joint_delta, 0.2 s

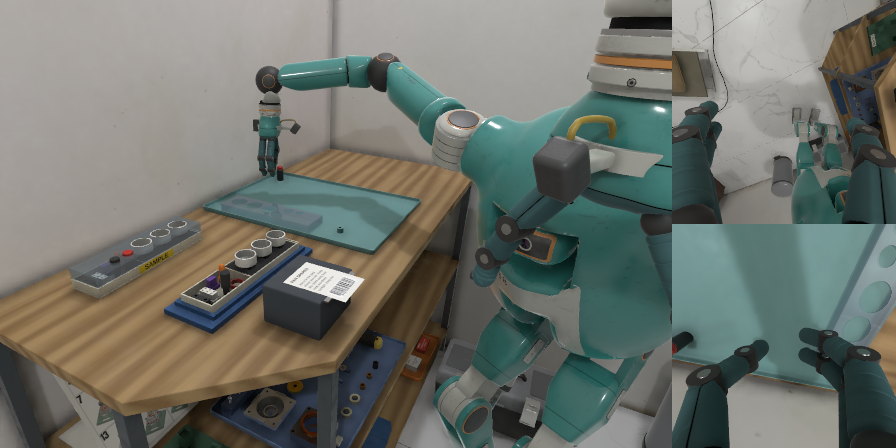R joints 103 127 -91 78 115 -81 -78, 320 -695 94, 4 3 -100, 64 77 5, 30, tips 0 -24 145, 12 23 147, -12 23 146. L joints 156 75 -102 83 -59 103 -51, 522 263 288, 0 0 -100, 0 -100 0, 126, tips 0 75 145, 12 -74 147, -12 -74 147. Torso joints 356. Base. Camera 783 371 462, -49 -76 -42, -85 53 3

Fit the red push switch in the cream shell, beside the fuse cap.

R491489461391531491409499t500500500i500500500m500500500 L500500500500500500500500 B500500500
